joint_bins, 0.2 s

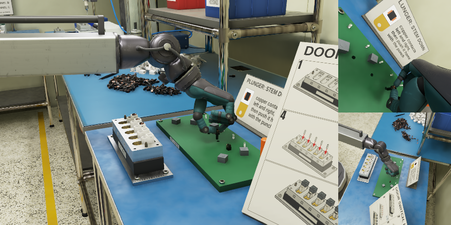R joints 6 87 236 -20 -50 0, 866 -143 32, -3 -34 -94, 100 -10 0, 0, tips 18 37 103, 19 57 104, 7 33 79, -8 30 72, -17 31 63. Torso joints 584. Base. Camera 504 -839 368, 31 89 -34, 94 -34 -4

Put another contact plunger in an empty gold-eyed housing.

129 134 107 130 123 124 1 128 128 128 128 128 128 128 128 127 128 128 127 127 128 127 128 128 128 128
